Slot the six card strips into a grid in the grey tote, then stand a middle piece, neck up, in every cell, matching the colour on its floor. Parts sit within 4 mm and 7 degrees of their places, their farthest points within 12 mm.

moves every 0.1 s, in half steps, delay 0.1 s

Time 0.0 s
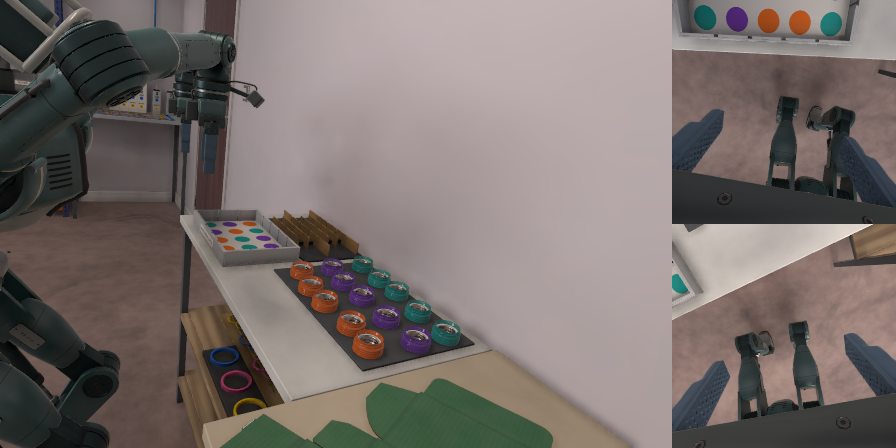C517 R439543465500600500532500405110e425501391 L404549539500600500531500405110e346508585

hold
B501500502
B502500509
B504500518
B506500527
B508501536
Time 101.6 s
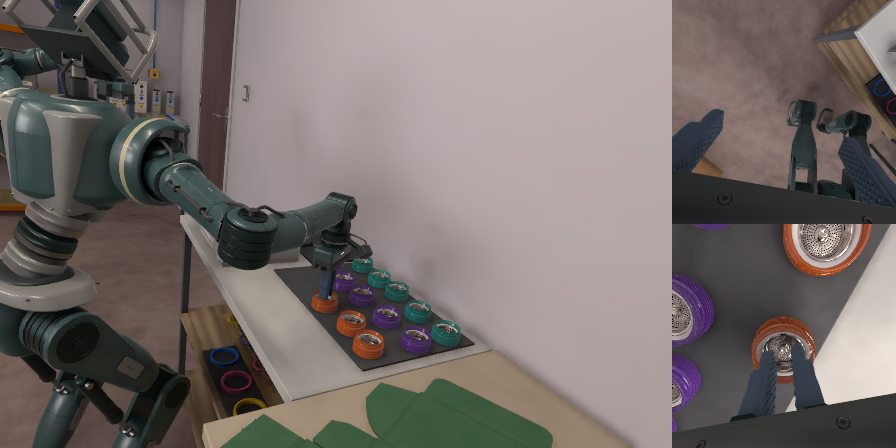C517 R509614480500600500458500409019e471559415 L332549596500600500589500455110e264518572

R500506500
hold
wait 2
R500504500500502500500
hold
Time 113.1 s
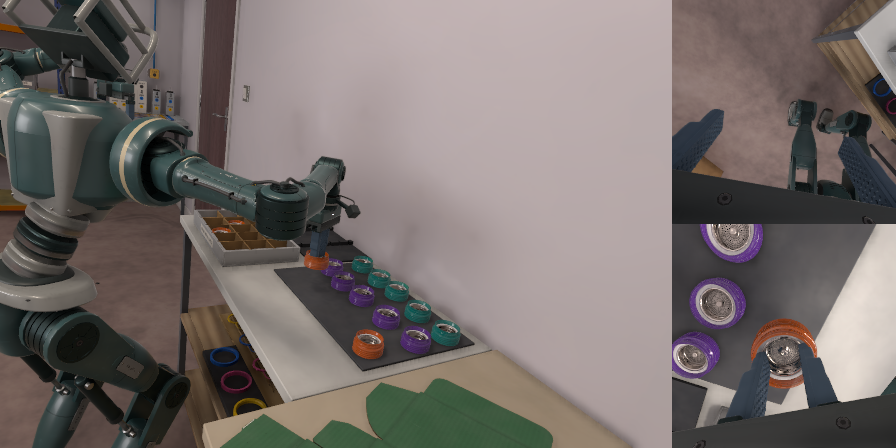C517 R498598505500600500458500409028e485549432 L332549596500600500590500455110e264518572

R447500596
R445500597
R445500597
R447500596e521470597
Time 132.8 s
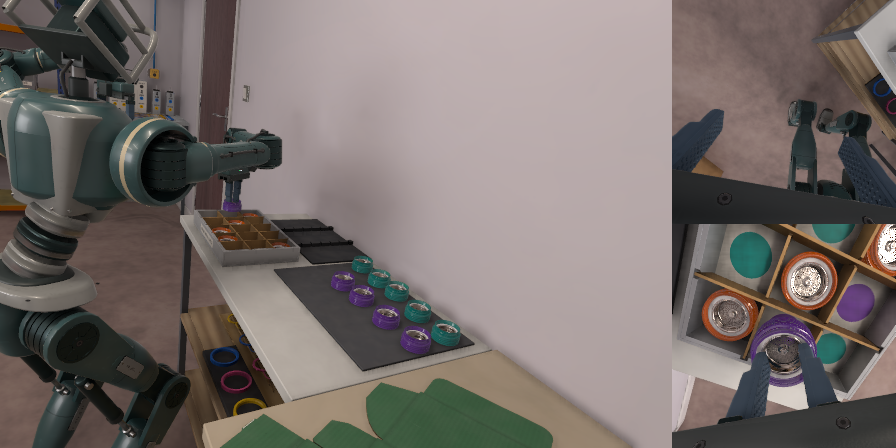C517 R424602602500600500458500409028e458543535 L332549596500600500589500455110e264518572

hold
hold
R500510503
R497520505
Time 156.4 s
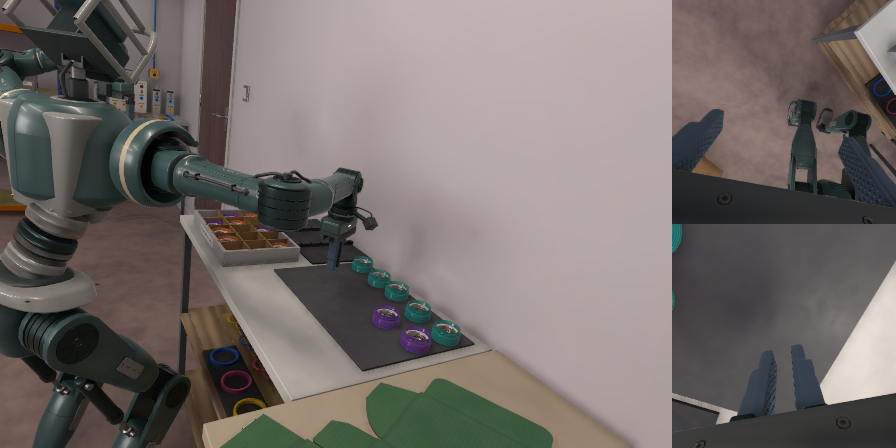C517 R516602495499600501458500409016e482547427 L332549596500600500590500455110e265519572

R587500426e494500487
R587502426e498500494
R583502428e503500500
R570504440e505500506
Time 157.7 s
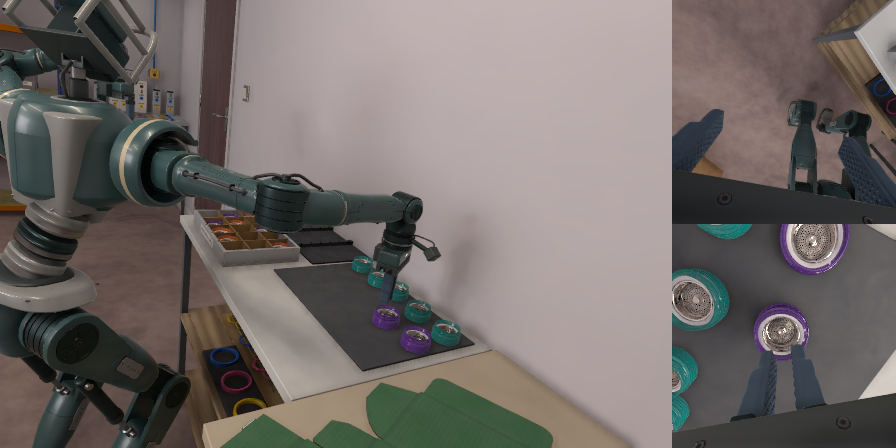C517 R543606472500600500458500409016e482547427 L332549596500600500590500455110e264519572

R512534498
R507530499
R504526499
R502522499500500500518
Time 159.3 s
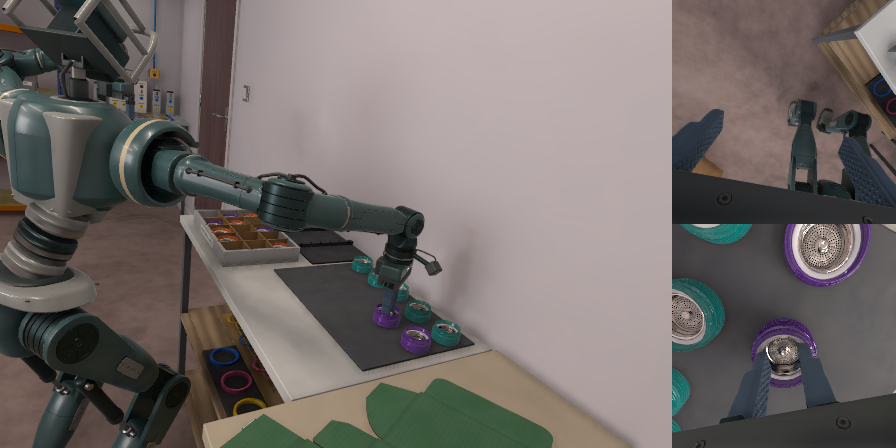C517 R545610471500600500458500409027e483547429 L332549596500600500590500455110e264519572

R473416530
R452442558
R434474578e505504503
R425494588e509504511
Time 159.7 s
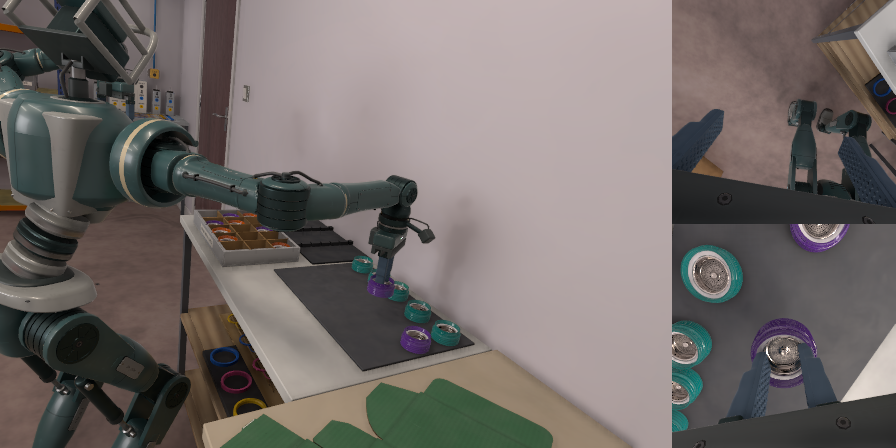C517 R536598482500600500458500409028e483547428 L332549596500600500590500455110e265519572

R423500589e512502518
R423500589e515498527
R423500589e518500534
R425500591
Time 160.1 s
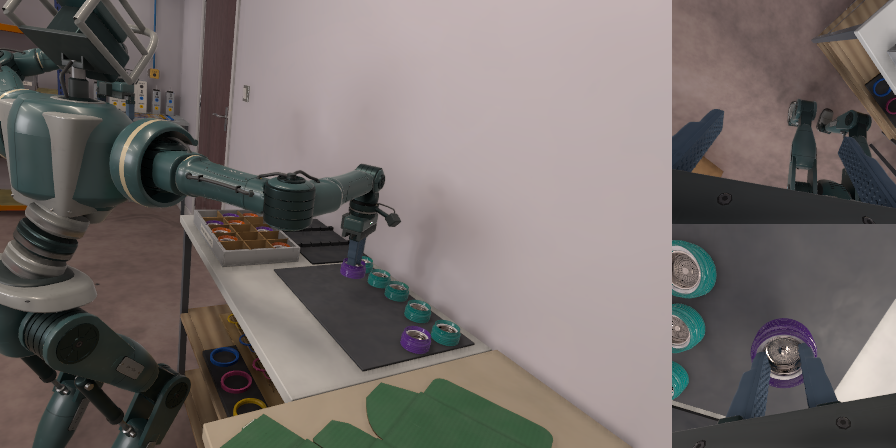C517 R520598501500600500458500409028e485547433 L332549596500600500589500455110e264519572

R423502589
R425500588
R423500589
R423500589e523498572
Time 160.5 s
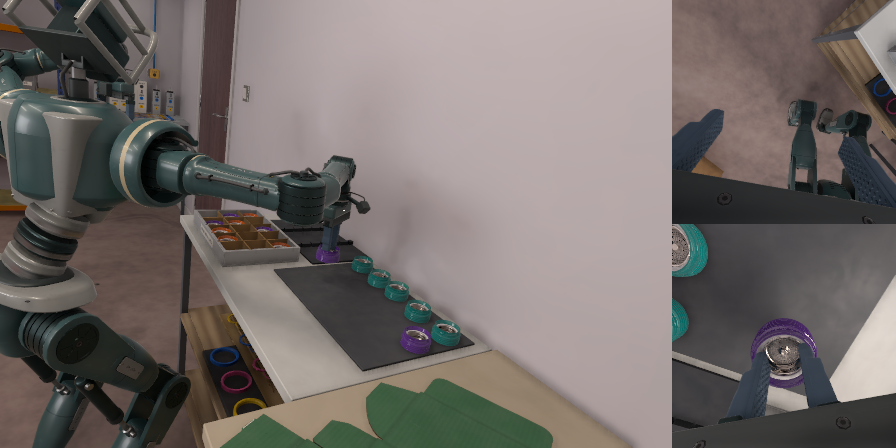C517 R504598519500600500458500409028e490547445 L332549596500600500590500455110e264519572

R423500589e520494577 Le500496500
R425500591e515494587
R425500591e510496590
R425500588
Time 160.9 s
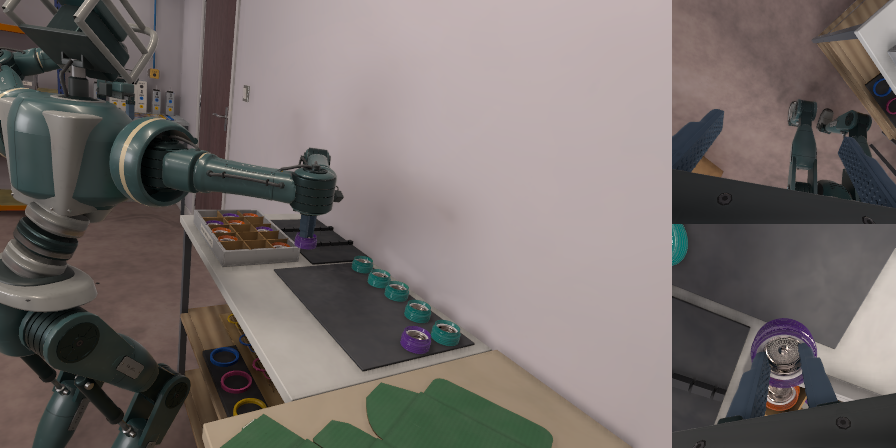C517 R488598538500600500458500409028e494546463 L332549596500600500590500455110e264518572

R425500588
R425500588
R430500584
R439504571
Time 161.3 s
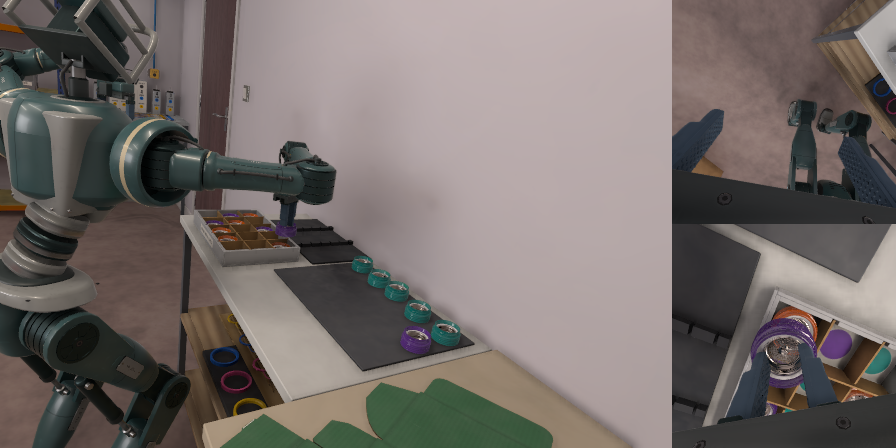C517 R472598556500600499458499409028e493546484 L332549596500600500589500455110e264518572

R452510555
R470518536e491500539
R484520518
R495514507
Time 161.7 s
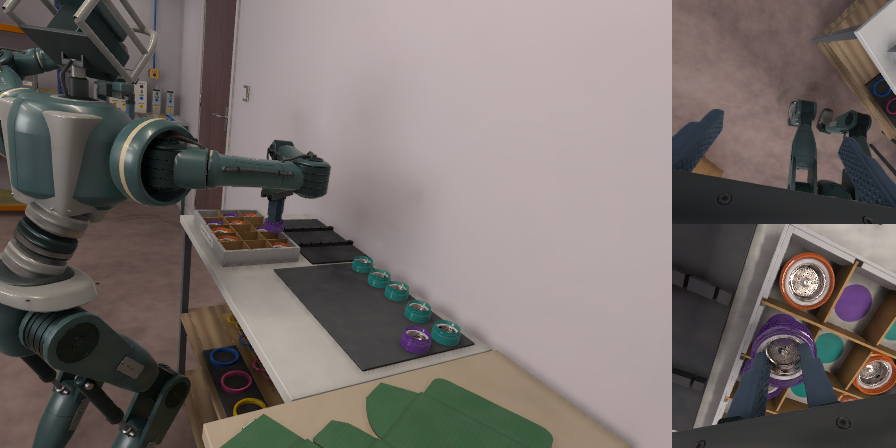C517 R465601565500600500458500409028e490547493 L332549596500600500589500455110e264518572

hold
hold
hold
R500510500
R501522502
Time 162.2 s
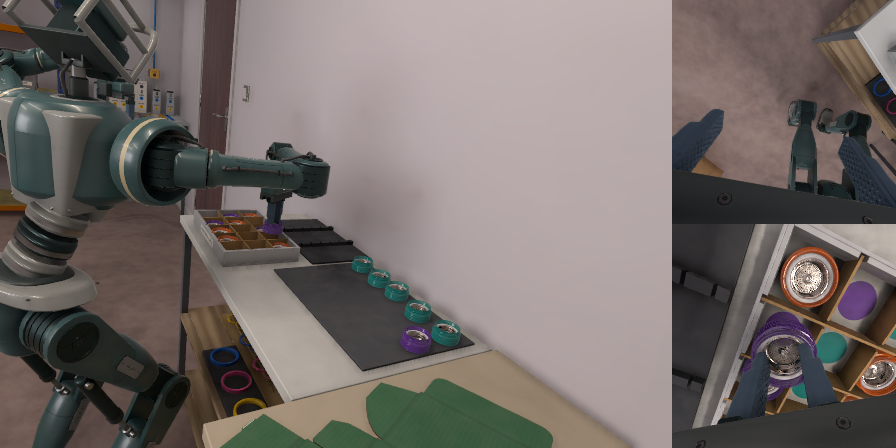C517 R465603565500600500458500409028e490547494 L332549596500600500589500455110e264518572

R503530500
R502532499
R500538500
R500542500
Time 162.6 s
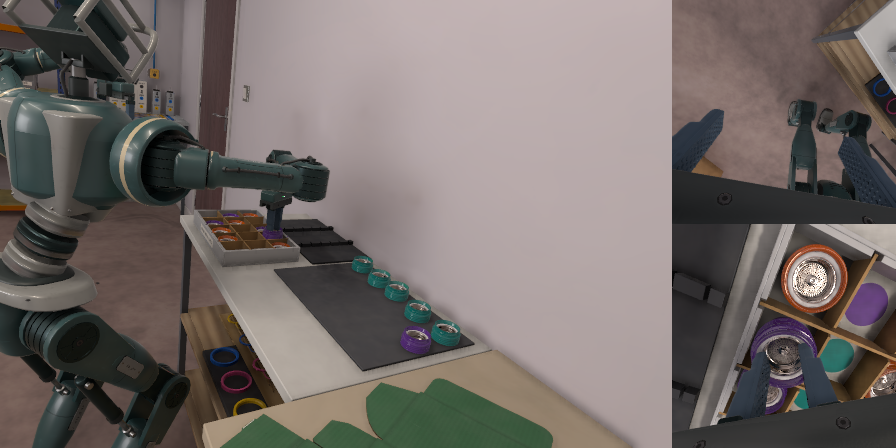C517 R465609565500600500458500409028e490550494 L332549596500600500590500455110e264518572

R500538500
R500530500
R500516500
hold
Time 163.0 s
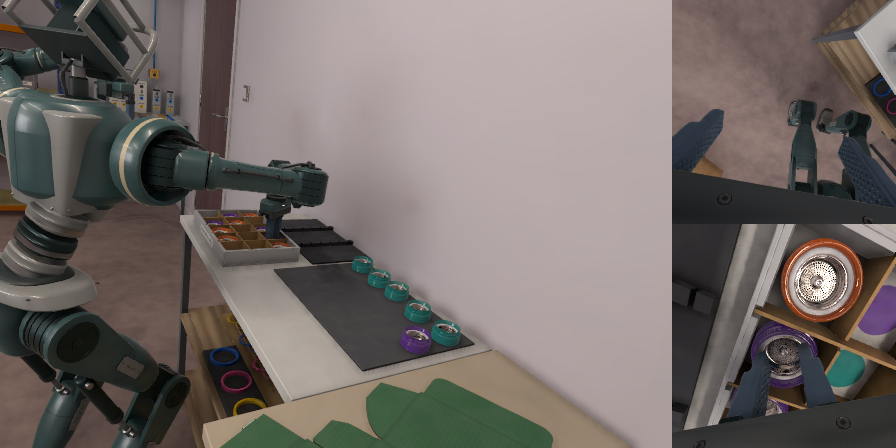C517 R465615565500600500458500409027e490552494 L332549596500600500589500455110e264518572

hold
hold
R499508498500500500495
hold
R500508500500500500495
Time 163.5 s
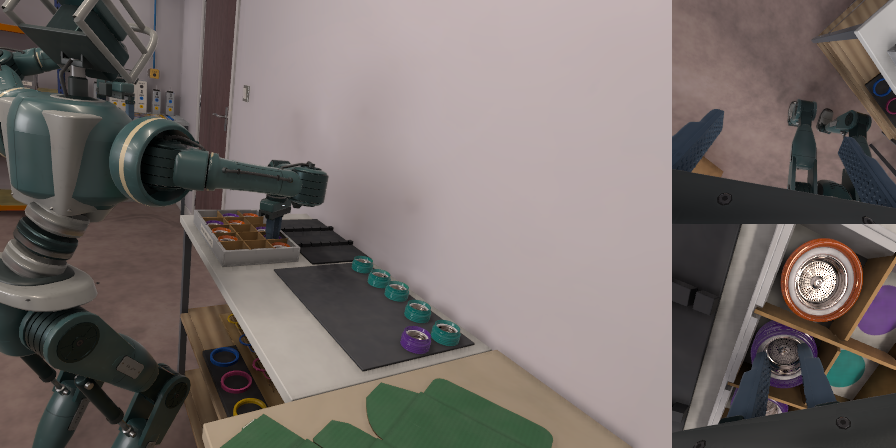C517 R465615565500600500458500409022e490552494 L332549596500600500589500455110e264518572

hold
hold
R500498500
R500484500500500500493
R502462496
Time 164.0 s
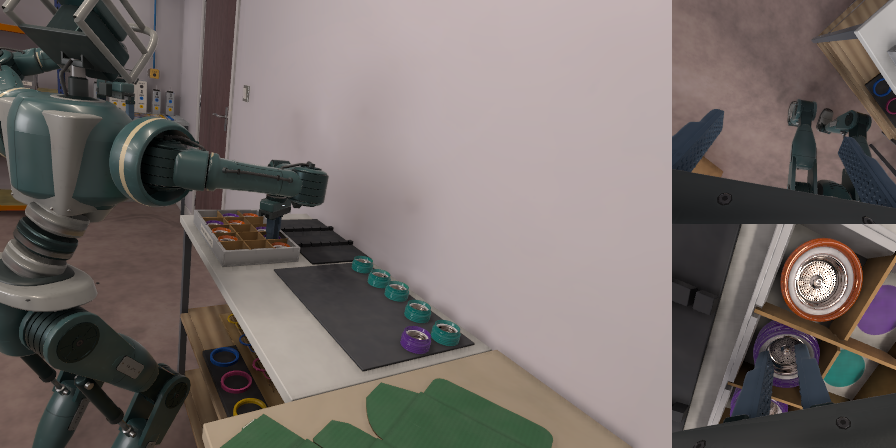C517 R465614565500600500458500409015e490552494 L332549596500600500590500455110e264518572

R505444493
R523446471
R548458442
R566474417
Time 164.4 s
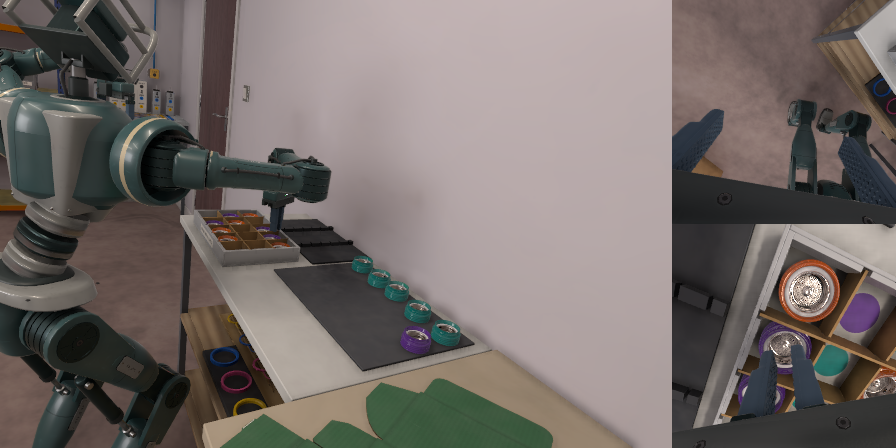C517 R470604559500600500458500409015e492548486 L332549596500600500590500455110e264518572

R572488409
R574498408
R572502409
R574500408
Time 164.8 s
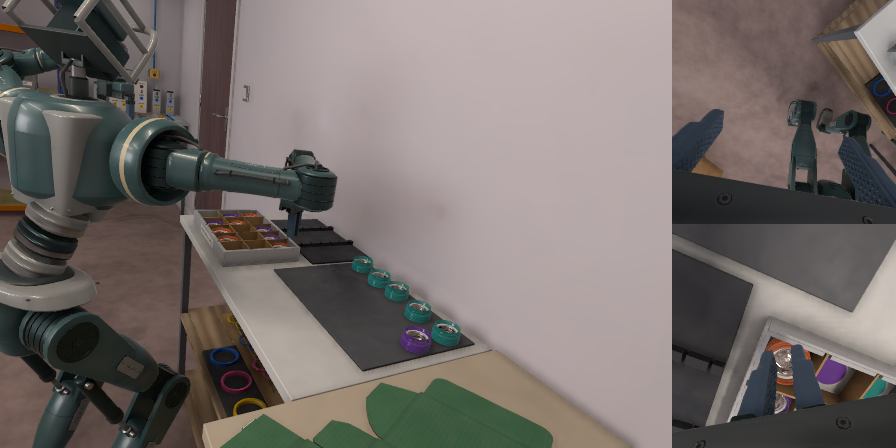C517 R485602540500600501458500409015e494548464 L332549596500600500589500455110e264518572

R572500409
R572502409
R572502409
R575500409
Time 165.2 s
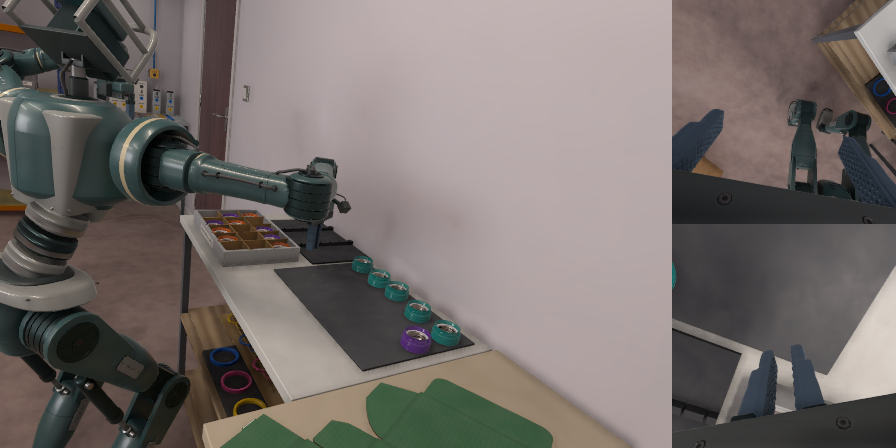C517 R501602521500600501458500409015e490547445 L332549596500600500590500455110e264518572

R575500409
R572500409e476502442
R572502409e478504448
R572500409e479502455
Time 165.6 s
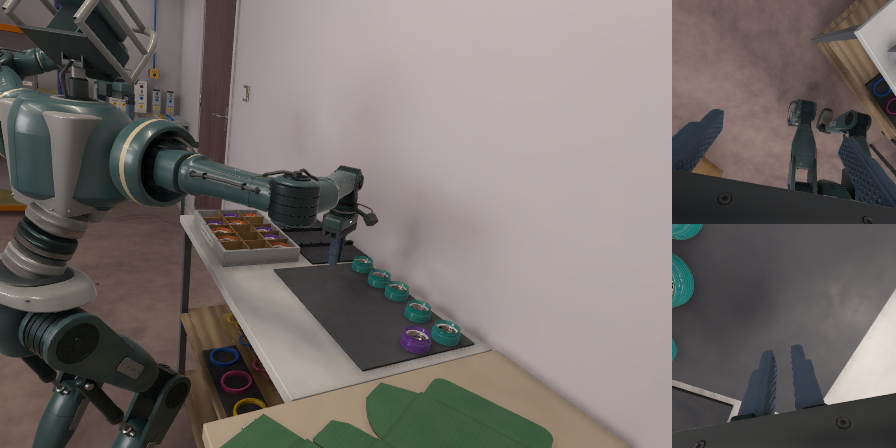C517 R516602501500600501458501409015e485547432 L332549596500600500590500455110e265519572

R572500409e481498464
R572500409e484500472
R574502408e488500479
R574500408497502500500e494500487
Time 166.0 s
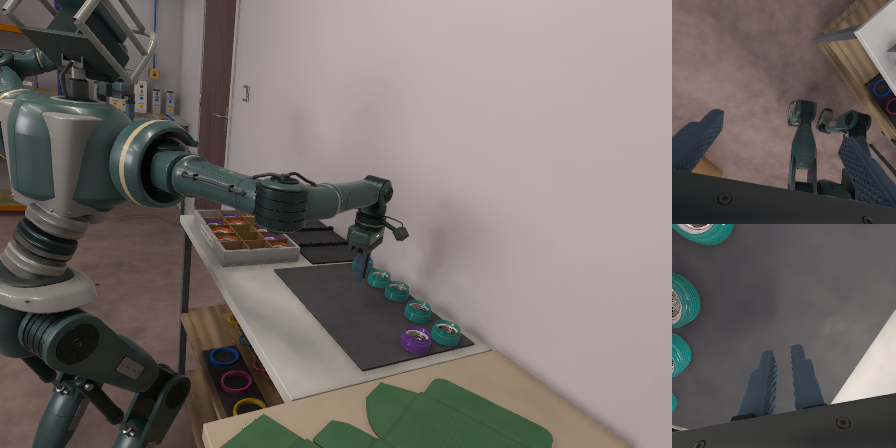C517 R532602482500600501458501409015e481547426 L332549596500600500589500455110e265519572

R572500409e496500495
R571502410e501500502
R572502412e506500511
R566504420e511502517
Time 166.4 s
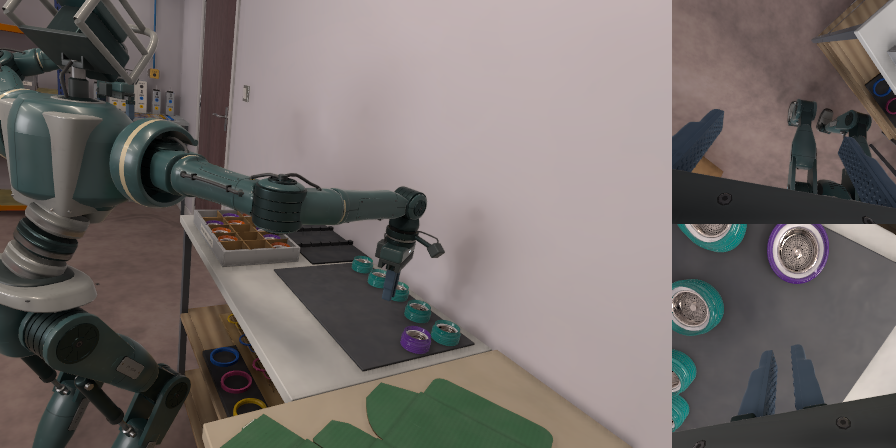C517 R547603463499600500457500410015e481547426 L332549596500600500590500455110e264519572

R554506434
R538512455
R524518472
R513518487
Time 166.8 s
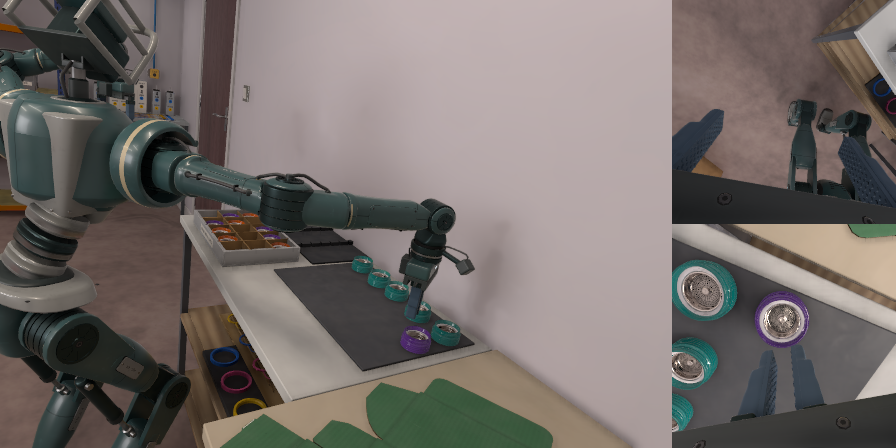C517 R556605452500600500457500410015e484547430 L332549596500600500590500455110e264519572

R505508496
hold
hold
R502502499
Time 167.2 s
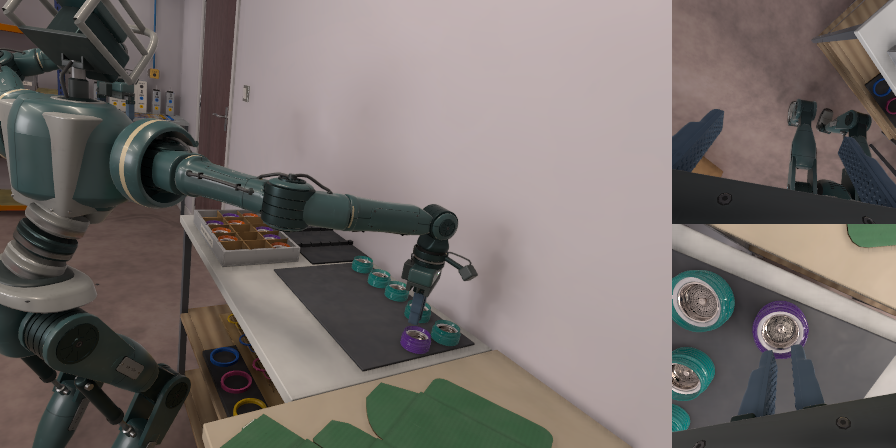C517 R556606452500600500457500410015e484547431 L332549596500600500590500455110e264519572

R509514495
R516528494
R515534496
R510530497
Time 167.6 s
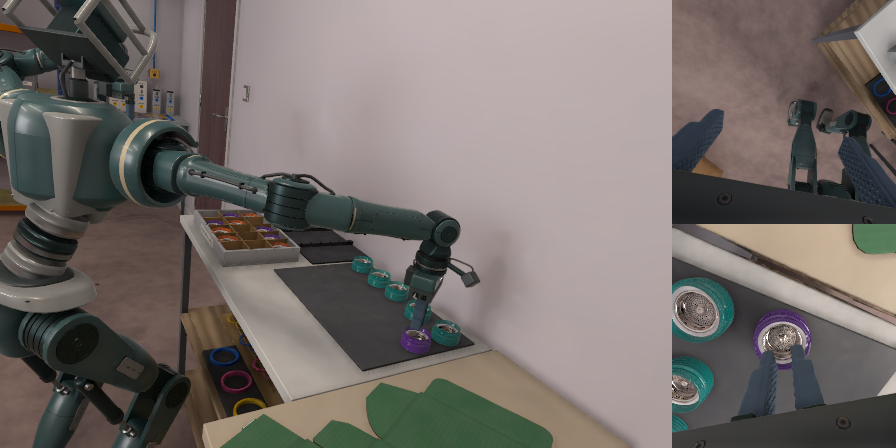C517 R559611451500600500457500410015e486548434 L332549596500600500589500455110e264519572

R504526499
R502522499500500500518
R500514500
R500508500
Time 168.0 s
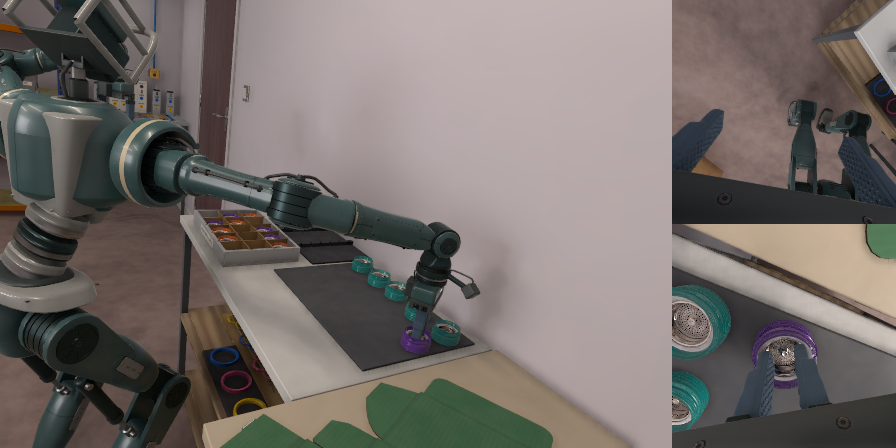C517 R559615451500600500457500410027e487548435 L332549596500600500589500455110e265519572

hold
hold
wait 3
R500480500
R498452504
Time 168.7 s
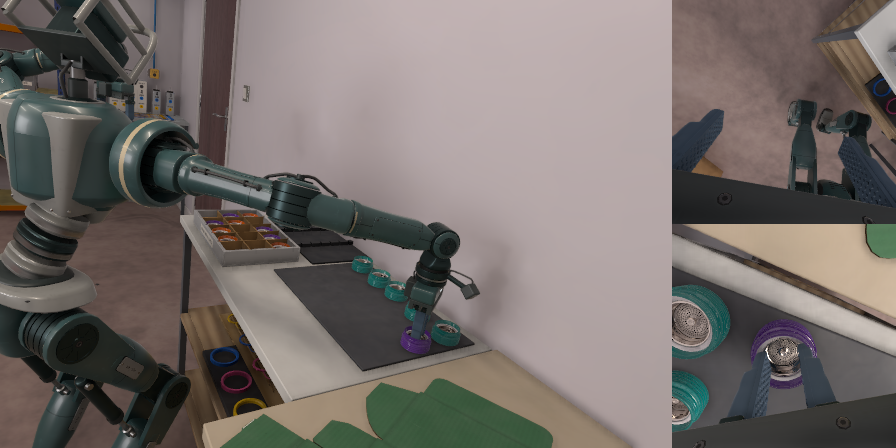C517 R559615451500600500457500410027e486548435 L331549596500600500589500455110e264519572

R486424514
R469414528
R446440547
R424474565e473504455 Le500498500
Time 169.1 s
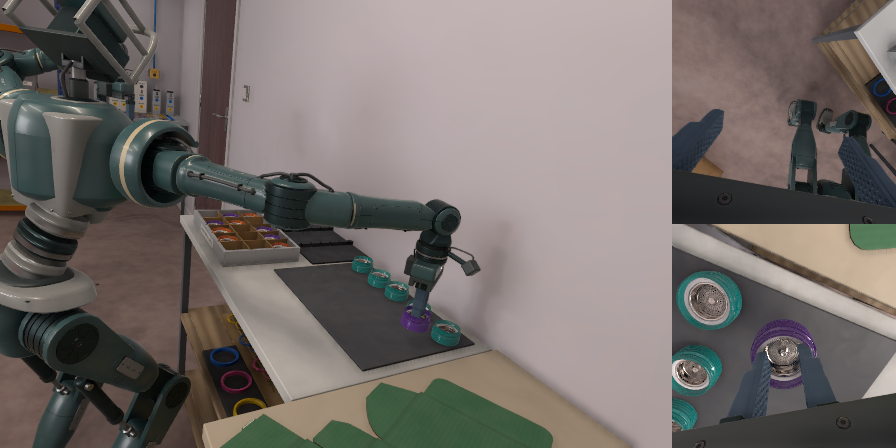C517 R555600455500600500457500410027e483546429 L332549596500600500590500455110e265519572

R413496577e475508461
R413500580
R412502578501500502500
R412502578
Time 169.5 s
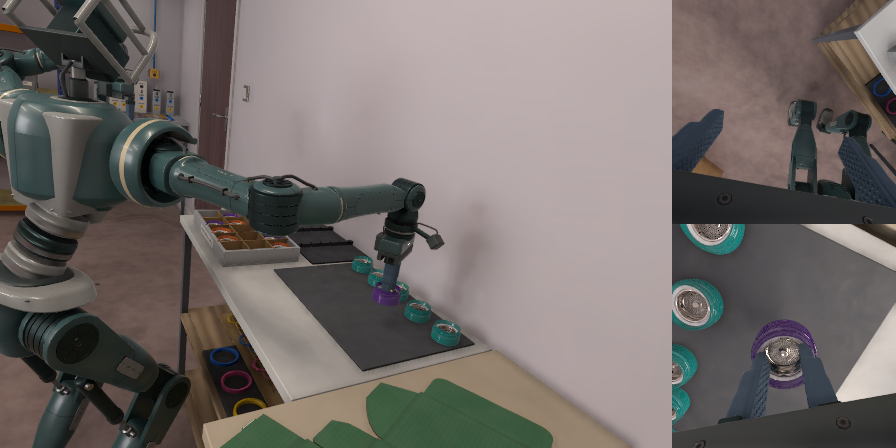C517 R538598470501600499457500410028e479547422 L332549596500600500590500455110e264519572

R410502580
R410502580
R411502581e511502514
R411500581e518504522
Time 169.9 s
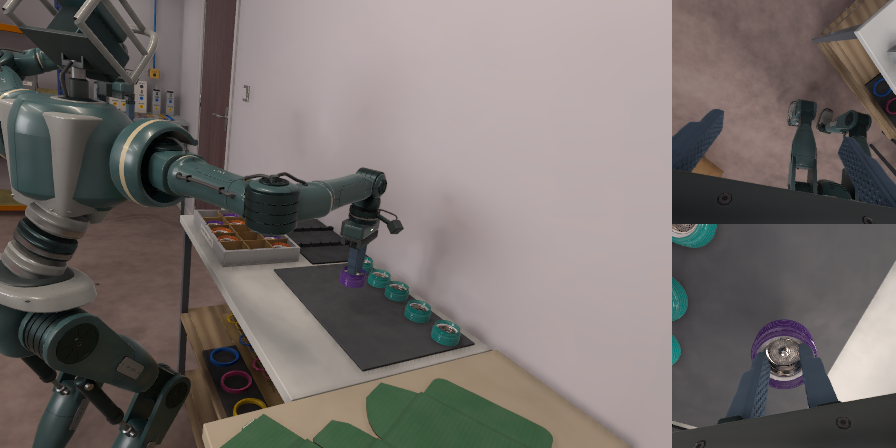C517 R519598487501600500457500410029e479547423 L332549596500600500590500455110e265519572

R411500581e521502529
R412500578e525498539
R413502577e528498547
R413502577
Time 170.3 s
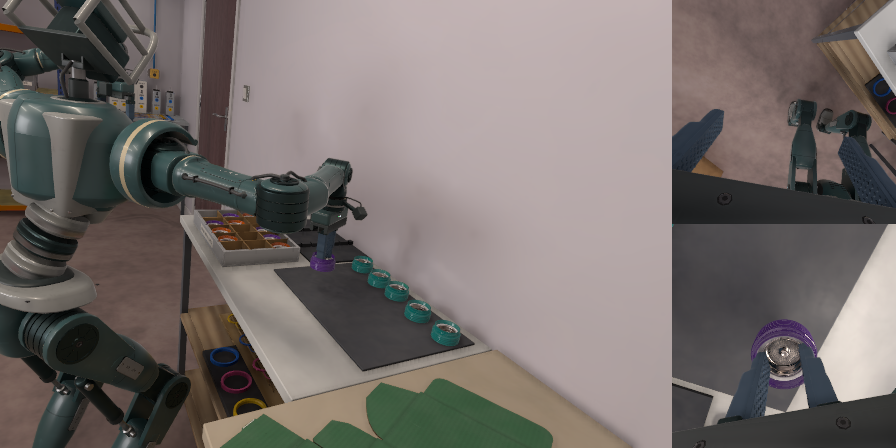C517 R500598503500600500457500410029e484547431 L332549596500600500589500455110e264519572

R414500579
R414500579
R412500578
R412500578e525494593 Le500500500
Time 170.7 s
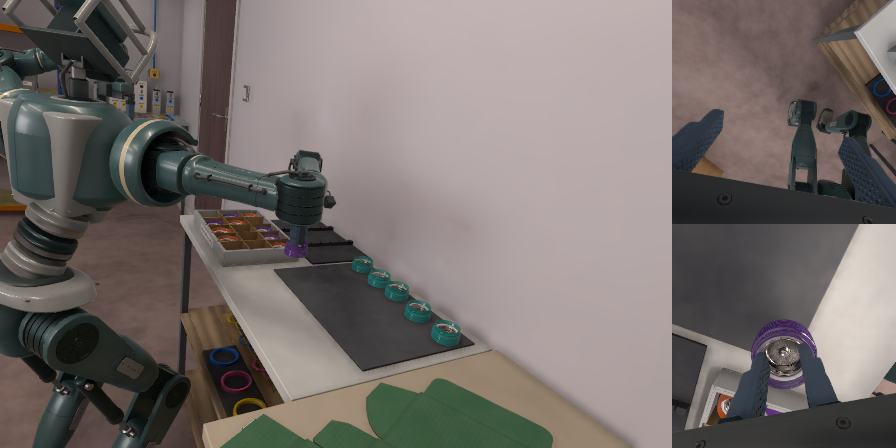C517 R482598520500600499457500410029e491547447 L332549596500600500590500455110e264519572

R414498579
R419498575
R430506563
R446510547
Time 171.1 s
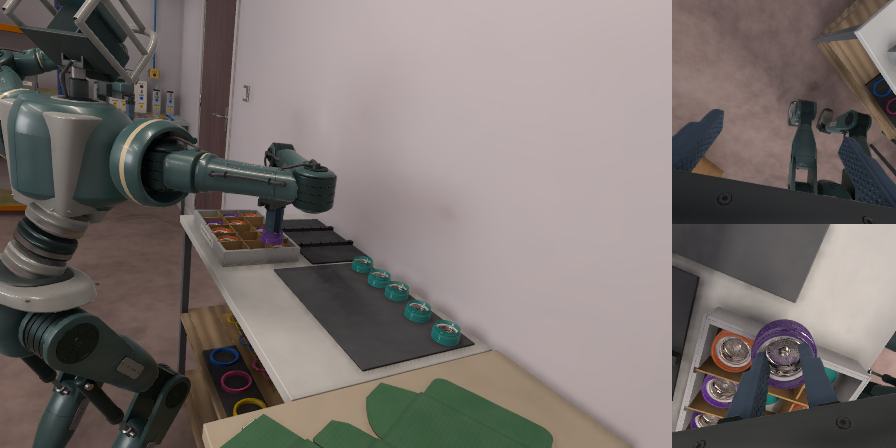C517 R465598535500600499457499410029e494546468 L332549596500600500590500455110e264519572

R466516531
R483520517
R494516505
R498506501
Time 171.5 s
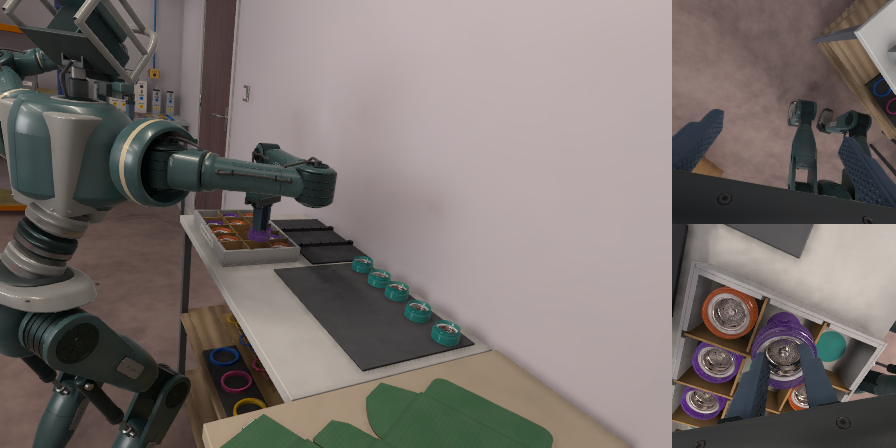C517 R458602541500600499457499410029e494547475 L332549596500600500589500455110e264519572

hold
hold
R502510499
R503522497
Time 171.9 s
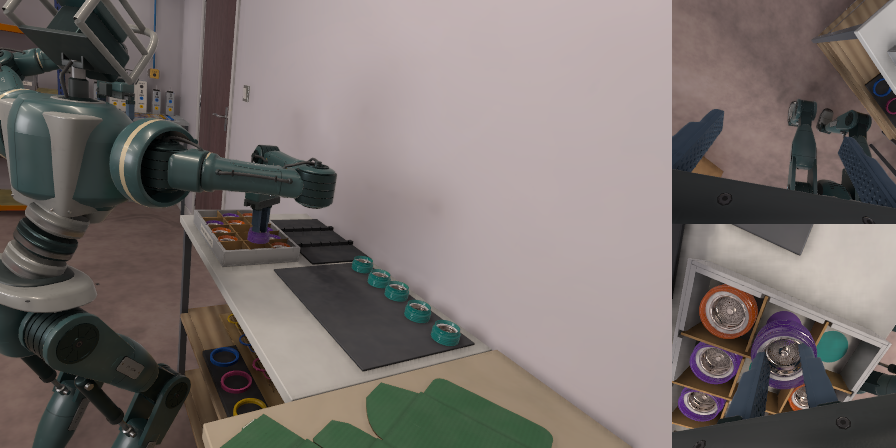C517 R458603541500600500457500410029e494547475 L332549596500600500589500455110e264519572

R503530497
R502532499
R499538498
R500540500502500499500
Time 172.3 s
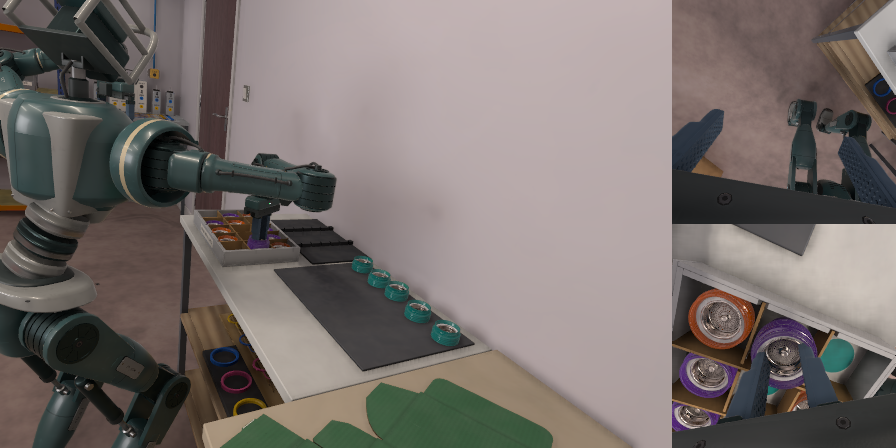C517 R458609541500600500457499410029e494550474 L332549596500600500590500455110e264519572

R500538500
R500530500
R500516500
R500508500
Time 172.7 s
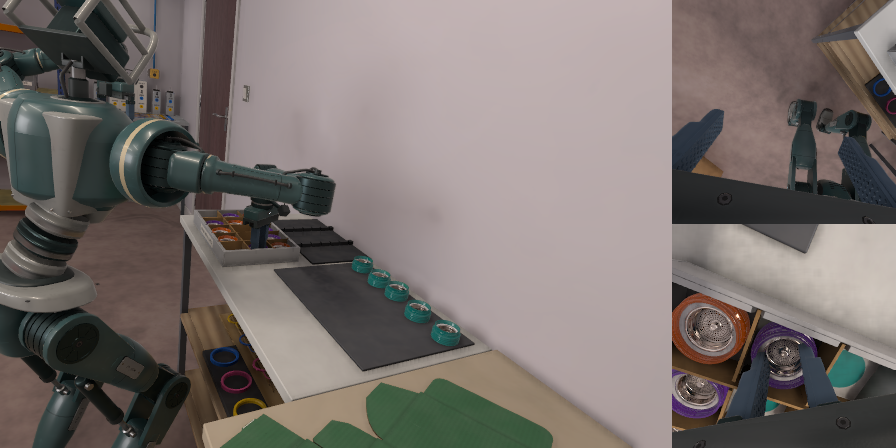C517 R458615541500600500457500410029e494552474 L332549596500600500589500455110e264519572

hold
hold
R500508500500500500494
hold
hold
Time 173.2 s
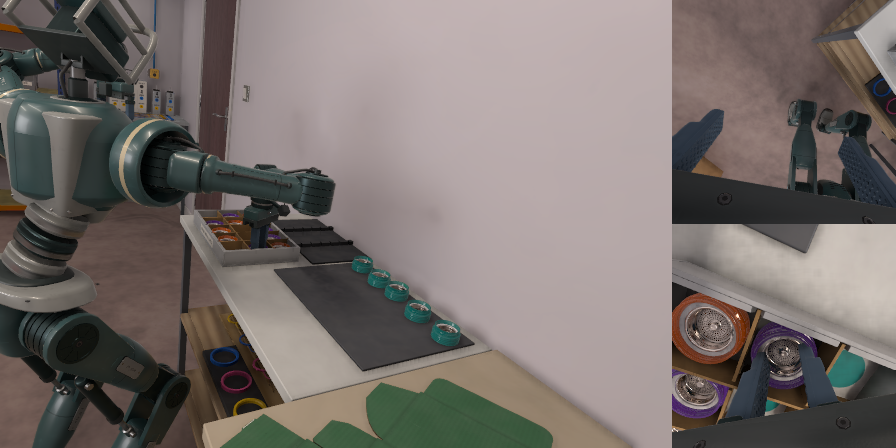C517 R458615541500600500457500410024e494552474 L332549596500600500589500455110e264519572

hold
R500500500
R500484500
R500464500500500500493e500484500
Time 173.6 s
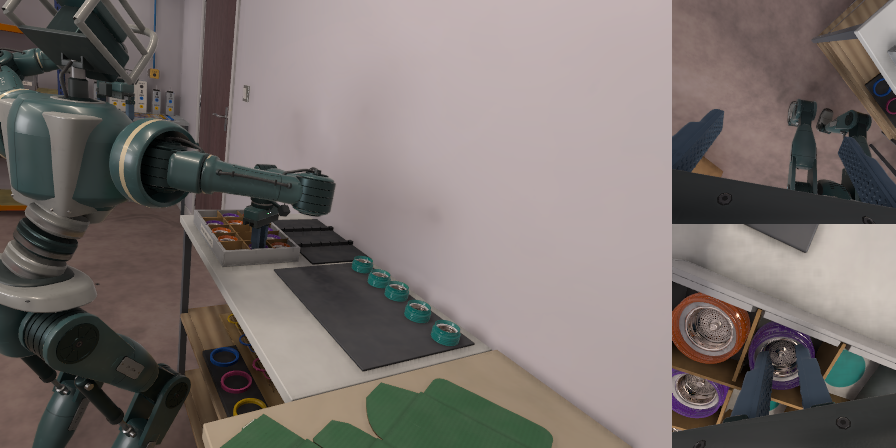C517 R458614541500600500457500410023e494552474 L332549596500600500590500455110e264519572

R503448500e502476496
R527448501
R563458505
R593470506
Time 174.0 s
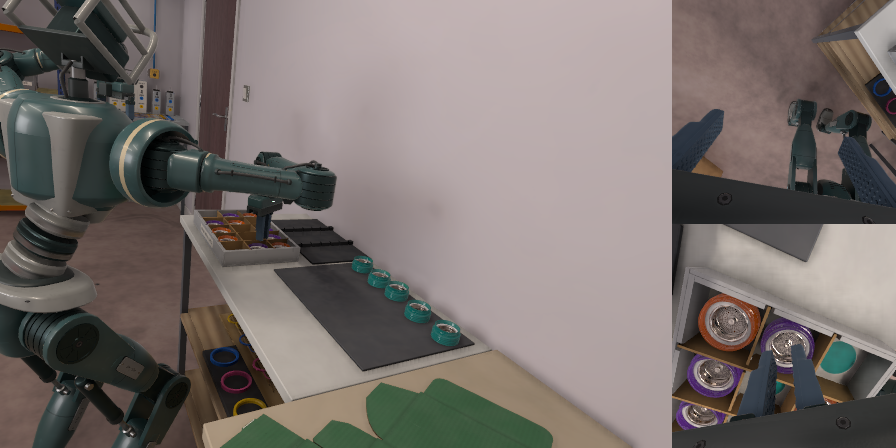C517 R464604541500600500457500410016e494548472 L332549596500600500590500455110e264519572

R603486505
R606496506
R607500507
R609500506
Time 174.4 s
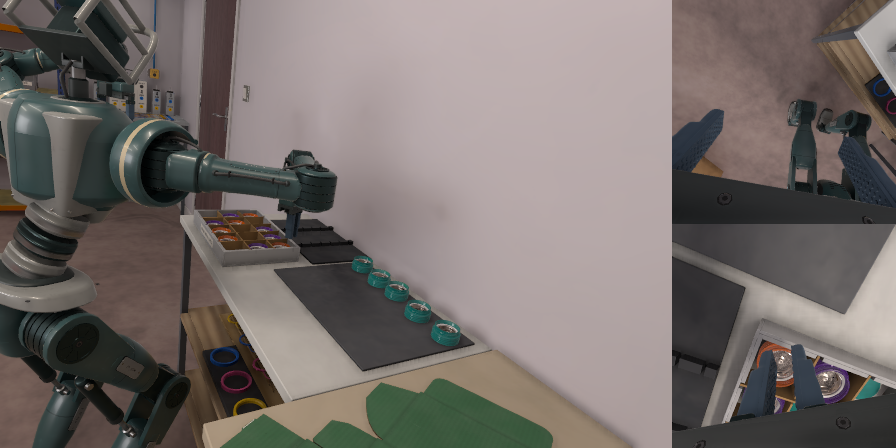C517 R486602543499600500457500410016e494547467 L332549596500600500589500455110e264519572

R607502507
R607502507
R607502507e501494523
R604502507
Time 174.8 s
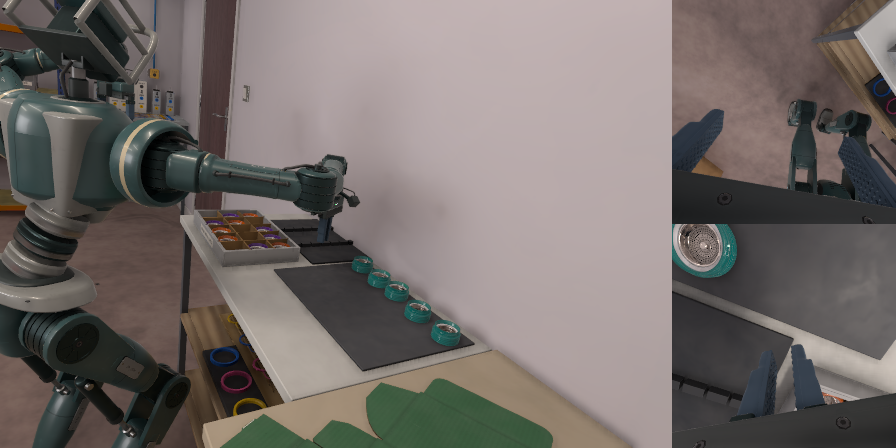C517 R509602544499600500457500410016e494547470 L332549596500600500589500455110e264518572

R604502507
R592506507
R575508506
R552514503
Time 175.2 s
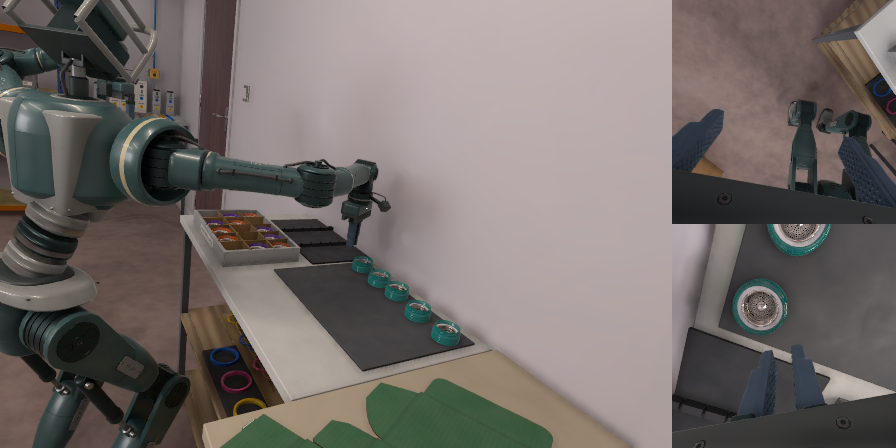C517 R528603545499600500457500410016e494547478 L332549596500600500589500455110e264518572

R531518503
R515516503
R507508502
hold
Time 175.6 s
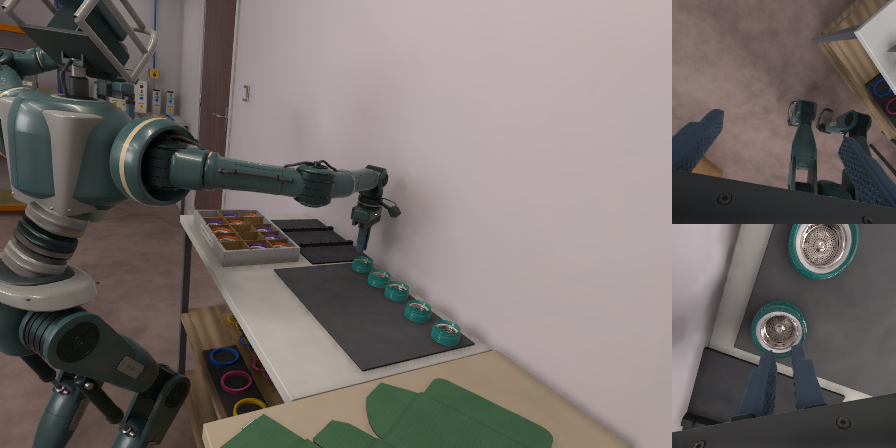C517 R533606546500600501457500410016e493549481 L332549596500600500590500455110e264518572

hold
hold
R507516499
R515530496
R515536496
